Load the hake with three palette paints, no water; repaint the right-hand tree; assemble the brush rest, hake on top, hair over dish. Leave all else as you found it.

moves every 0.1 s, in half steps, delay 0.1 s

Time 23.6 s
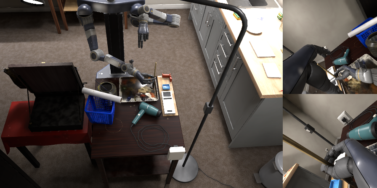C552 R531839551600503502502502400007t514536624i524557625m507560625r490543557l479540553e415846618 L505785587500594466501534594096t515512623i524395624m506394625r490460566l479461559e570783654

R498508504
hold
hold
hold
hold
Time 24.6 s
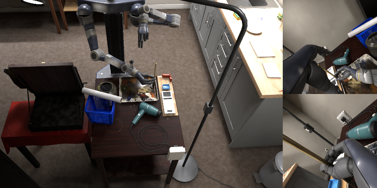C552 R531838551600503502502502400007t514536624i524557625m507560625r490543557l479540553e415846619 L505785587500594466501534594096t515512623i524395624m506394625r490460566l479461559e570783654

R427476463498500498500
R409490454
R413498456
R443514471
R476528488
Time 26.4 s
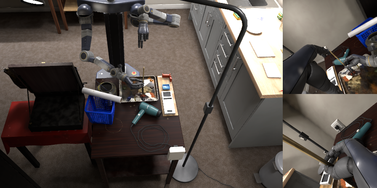C552 R510839539600503502502501400007t514536624i524557625m507560625r490543557l479540553e395841609 L505785587500594466501534594096t515512623i524395624m506394625r490460566l479461559e570783654

R496486502
R496494502500500498500
hold
hold
hold
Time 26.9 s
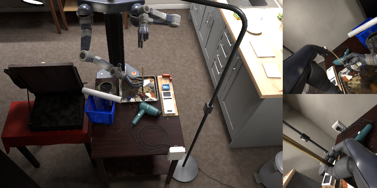C552 R509836539600502502502501400007t514536624i524557625m507560625r490543557l479540553e394840608 L505785587500594466501534594096t515512623i524395624m506394625r490460566l479461559e570783654

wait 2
R498504502500500502500
R498510502
R498514502500500502500
R498514504502500502500
R498512504
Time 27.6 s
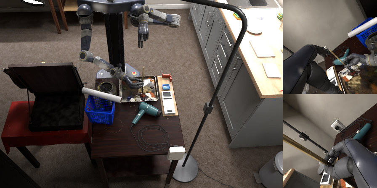C552 R509839539600504502502502400007t514536624i524557625m507560625r490543557l479540553e394841609 L505785587500594466501534594096t515512623i524395624m506394625r490460566l479461559e570783654

R498508502
hold
hold
hold
hold
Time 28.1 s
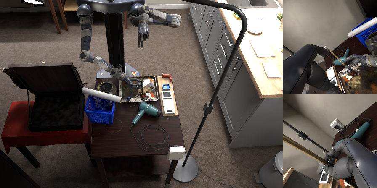C552 R509840539600504502502502400007t515536624i524557625m507560625r490543557l479540553e394841609 L505784587500594466501534594096t515512623i524395624m506394625r490460566l479461559e570783654

hold
hold
hold
R498486502
R496468504498500502500
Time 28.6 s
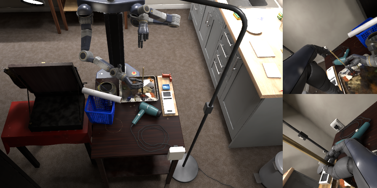C552 R509840539600504502502502400007t515536624i524557625m507560625r490543557l479540553e394841609 L505785587500594466501534594096t515512623i524395624m506394625r490460566l479461559e570783654

R480448514490500502500
R461440527484498504500
R441452539476496506500
R425468545470496507500
R421476550466496509500
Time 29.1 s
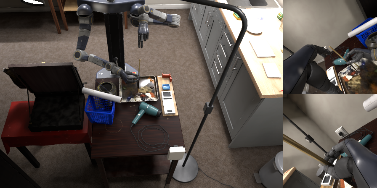C552 R499828546600509502503488401007t514536624i524557625m507560625r490543557l479540553e383839608 L505785587500594466501534594096t515512623i524395624m506394625r490460566l479461559e570783654

R421476552466496509500
R421476552466496509500
R421476554466494509500
R419476554466494509500
R419476552466494509500
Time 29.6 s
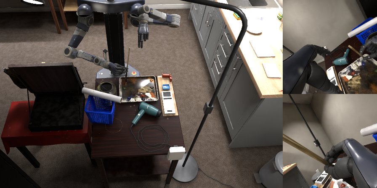C552 R477822559598518501508458410007t514536624i524557625m507560625r490543557l479540553e361841618 L505785587500594466501534594096t515512623i524395624m506394625r490460566l479461559e570783654

R421476552466494509500
R421476552466494509500
R421476552466494509500e435480561
R421476552466494509500e441480567
R423478550468496509500
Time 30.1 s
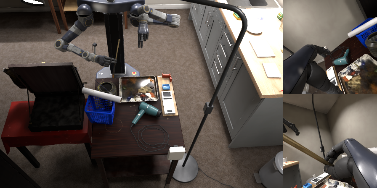C552 R455816573597526497516432428007t514536624i524557625m507560625r490543557l479540553e341836633 L505785587500594466501534594096t515512623i524395624m506394625r490460566l479461559e570783654

R429480545470496509500
R447484535478496506500
R466490523486496504500
R484496510492496502500
R496498504
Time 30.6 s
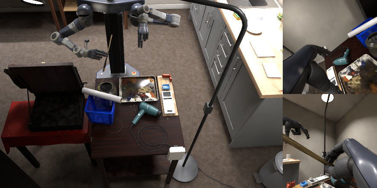C552 R441812582595531494522420444007t514536624i524557625m507560625r490543557l479540553e330831649 L504784587500594466501534594096t515512623i524395624m506394625r490460566l479461559e570783654

hold
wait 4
R500500502
R502500502
hold
hold
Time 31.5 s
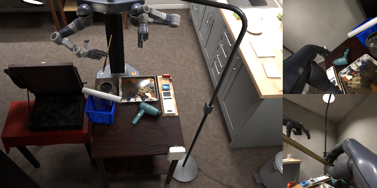C552 R441812582595531494522420444007t514536624i524557625m507560625r490543557l479540553e330831649 L505784587500594466501534594096t515512623i524395624m506394625r490460566l479461559e570783654

hold
Le500512488
Le493526466
Le487536450
Le487540450
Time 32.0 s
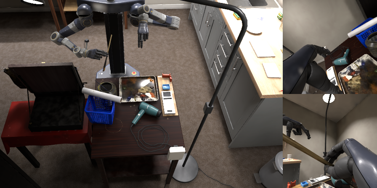C552 R441812582595531494522420444007t514536624i524557625m507560625r490543557l479540553e330831649 L505784587500594465501535594096t515512623i524395624m506394625r490460566l479461559e569786651

hold
hold
hold
B501498497
B504488485
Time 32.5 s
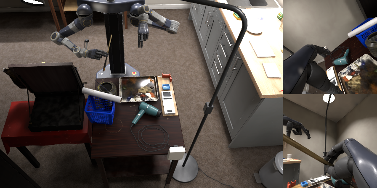C552 R441812582595531494522420444007t514536624i524557625m507560625r490543557l479540553e330831649 L504784587500594465502535594096t515512623i524395624m506394625r490460566l479461559e567791644

B508473468
B511460452
B512453444
B512453445
B510460453
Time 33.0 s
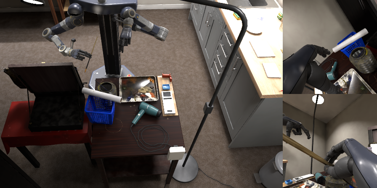C552 R399812578593530477512420441007t514536624i524557625m507560625r490543557l479540553e304831664 L463785571494594466518534592096t515512623i524395624m506394625r490460566l479461559e536790617

B507473467
B503489485
hold
hold
hold
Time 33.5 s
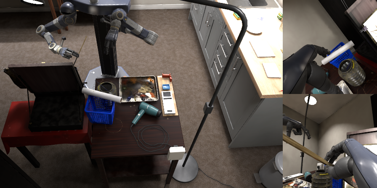C552 R388812579591531472509420441007t514536624i524557625m507560625r490543557l479540553e296831670 L451785569491594467523535591096t515512623i524395624m506394625r490460566l479461559e525791610

hold
hold
hold
hold
hold
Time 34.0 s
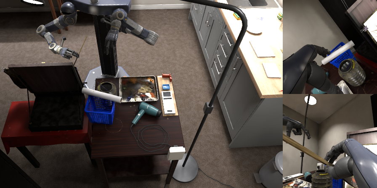C552 R387812579591530472509420441007t514536624i524557625m507560625r490543557l479540553e296831670 L450784569492594467524534591096t515512623i524395624m506394625r490460566l479461559e525791610

R484502500496502502500
R464508497490502506500
R436514493480504512500
R414520492474506517500
R404524490472508519500
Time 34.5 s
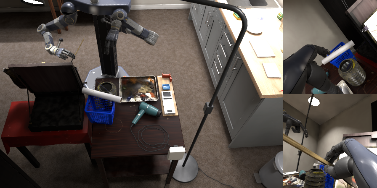C552 R376815578588533466513415449007t514536624i524557625m507560625r490543557l479540553e296831674 L450784569492594467524534591096t515512623i524395624m506394625r490460566l479461559e525791610

R402526488470508519500
R402526486470506519500
R404528484470506521500
R408528482470508521500
R412530482470508521500
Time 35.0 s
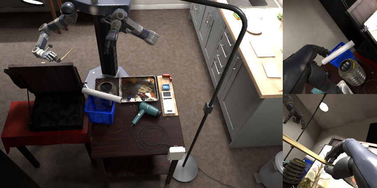C552 R349822573578537450527407473007t514536624i524557625m507560625r490543557l479540553e297833679 L450784569492594467524534591096t515512623i524395624m506394625r490460566l479461559e525791610

R416532482470508521500
R422530482472508519500
R442522485480506514500
R464512491488504510500
R484504496
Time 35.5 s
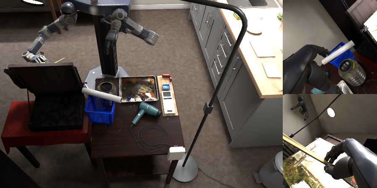C552 R328830567568535436541409493007t514536624i524557625m507560625r490543557l479540553e298834673 L450784569492594467524534591096t515512623i524395624m506394625r490460566l479461559e525791610

hold
hold
hold
hold
R502502490498502500500
R502506476
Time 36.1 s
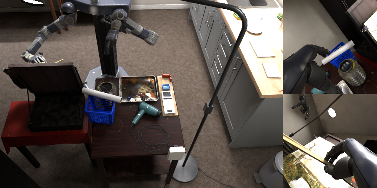C552 R326830567568535435542409494007t514536624i524557625m507560625r490543557l479540553e298834672 L450784569492594467524534591096t515512623i524395624m506394625r490460566l479461559e525791610

R503508472
R504506476
R506506482
R506506486
R500508494500502500500
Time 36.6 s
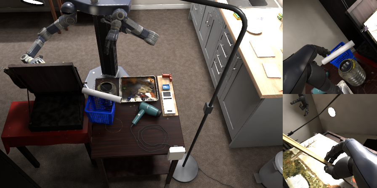C552 R327833559567535435542409494007t514536624i524557625m507560625r490543557l479540553e298834664 L450784569492594467524534591096t515512623i524395624m506394625r490460566l479461559e525791610

R494508504
R490496518500500502500
R493480526500500504500
R496452512498498510500
R502432494498496516500
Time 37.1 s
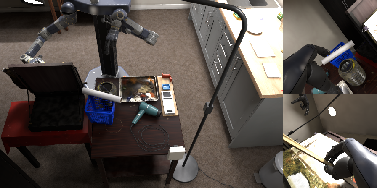C552 R326832562566536434543410494007t514536624i524557625m507560625r490543557l479540553e298834667 L450784569492594467524534591096t515512623i524395624m506394625r490460566l479461559e525790610

R504438488500496514500
R504456490500498510500
R502478496
R500492502
R500498504498500500500
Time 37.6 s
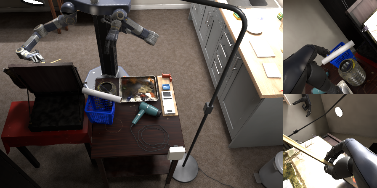C552 R326820560564543436552415495007t514536624i524557625m507560625r490543557l479540553e293825665 L450785569492594467524534591096t515512623i524395624m506394625r490460566l479461559e525791610

hold
hold
R502500496500498500500
R504502490502498500500
R506504484502498500500
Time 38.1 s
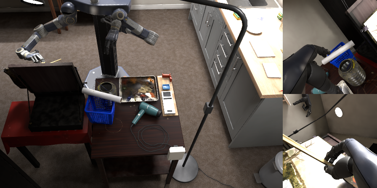C552 R326820559564542436552415496007t514536624i524557625m507560625r490543557l479540553e293824663 L450784569492594467524534591096t515512623i524395624m506394625r490460566l479461559e525790610

R506506484502498500500
R500514490
R494522500
R490528504
R490530506
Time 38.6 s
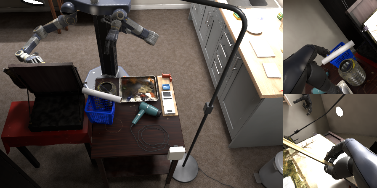C552 R326823556565543437552415496007t514536624i524557625m507560625r490543557l479540553e294825660 L450784569492594467524534591096t515512623i524395624m506394625r490460566l479461559e525791610

R490532508
R490530508
R490530508
R494532508
R494532508
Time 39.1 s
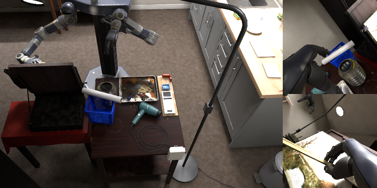C552 R323832558565543437552415496007t514536624i524557625m507560625r490543557l479540553e295828660 L450784569492594467524534591096t515512623i524395624m506394625r490460566l479461559e525790610

R492532508
R492532508
R494532508
R494532508
R494532508
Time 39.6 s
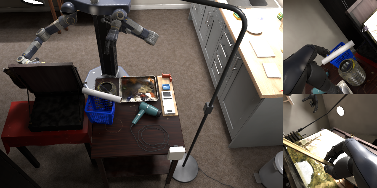C552 R321842560565543437552415496007t514536624i524557625m507560625r490543557l479540553e297831660 L450784569492594467524534591096t515512623i524395624m506394625r490460566l479461559e525791610

R494532508
R496530508
R496530508
R496532508
R496532508
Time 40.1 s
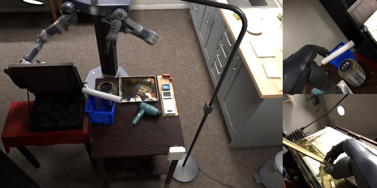C552 R319852562565543437552415496007t514536624i524557625m507560625r490543557l479540553e299834659 L450784569492594467524534591096t515512623i524395624m506394625r490460566l479461559e525791610

R498532508
R498532510
R498532510
R498532510
R496528512
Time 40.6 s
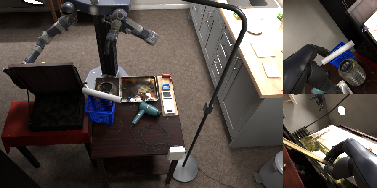C552 R318860564565543437552415496007t514536624i524557625m507560625r490543557l479540553e301836657 L450784569492594467524534591096t515512623i524395624m506394625r490460566l479461559e525791610

R495510530
R493492550
R493484552
R495486540
R498492520500498500500
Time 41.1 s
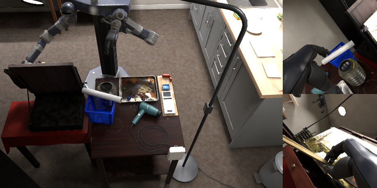C552 R316862573565543437552415496007t514536624i524557625m507560625r490543557l479540553e301838665 L450784569492594467524534591096t515512623i524395624m506394625r490460566l479461559e525791610

R500498506
hold
hold
hold
R504492510498496502500 Lt500496501i500507501m500504500
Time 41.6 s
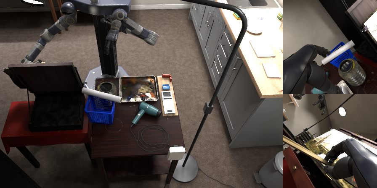C552 R316862575565543438552415496007t514536624i524557625m507560625r490543557l479540553e301838667 L450784569492594467524534591096t515512623i524395624m506394625r490460566l479461559e525791610

R510484520494490504500 Lt500488501i500515501m500512500
R517474532490482506500 Lt500489501i500514501m500512500
R521466542486474508500 Lt500487500i500511500m500512500
R523462548484472508500 Lt500488500i500511500m500512500
R525460550482470508500e486480508 Lt500487500i500511500m500512500
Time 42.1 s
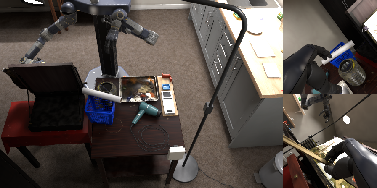C552 R319857582571542444556418509007t514536624i524557625m507560625r490543557l479540553e299836669 L450784569492594467524534591076t515500624i524410626m506407625r490460566l479461559e525791610

R527458551482468508500e484478506 Lt500487500i500511500m500512500
R527460549484468510500 Lt500489500i500512500m500512500
R527460549484470510500 Lt500490500i500512500m500512500
R527458549482470508500 Lt500491500m500512500
R527458549482470508500 Lt500491500i500506500m500505500
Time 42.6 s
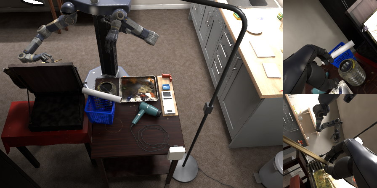C552 R327846596581541459556427538007t514536624i524557625m507560625r490543557l479540553e296831672 L450784569492594467524534591039t515481624i524429626m506426625r490460566l479461559e525791610

R527458549484470508500e480462506 Lt500496500i500504500m500505500
R527460549484468508500e466428505 Lt500497500m500503500
R527460549484468510500e462406503 Lt500498499i500503499m500502499
R527458549482470510500e468400501 Lt501488497i499506498m500506498r500499498l500499498
R527458549482470508500e476400496 Lt500497500i500501500m500502500r500499500l500499500
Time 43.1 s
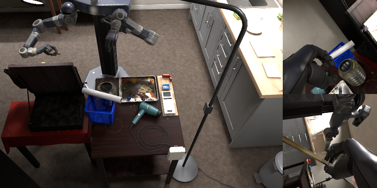C552 R335833611587545479546442567007t514536624i524557625m507560625r490543557l479540553e287811675 L450784569492594467524534591022t515473624i524436625m506434625r490460566l479461559e525790610

R529462545484470510500e486418494 Lt500492498i499503499m500504499r500500498l500500499
R533466539484472512500e492438496 Lt499504502i500496501m500498501r500500501l500500501
R537476531482474516500 Ll500501501
R542484521484476520500
R546492511484480524500 Lt500502500
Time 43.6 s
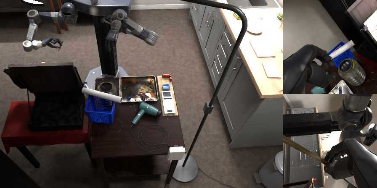C552 R344825622584554494532460586007t514536624i524557625m507560625r490543557l479540553e285794673 L450784569492594467524534591020t515470625i523436625m506436625r490460566l478461559e525791610

R548500503485482526500
R548504499485484526500
R548508497483484526500
R550508497483484528500
R550506497485486528500
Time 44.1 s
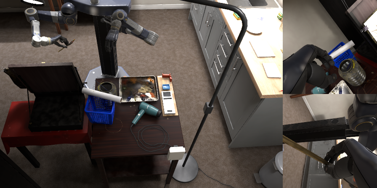C552 R357827623568573497524481595007t514536624i524557625m507560625r490543557l479540553e286785663 L450784569492594467524534591021t515471624i523435625m506436625r490460566l478461560e525791610

R550506497485486526500
R550508499485486526500e515476442
R548508499483486526500e517492438
R546508499484486524500e521498436
R534506499488490518500e519506448
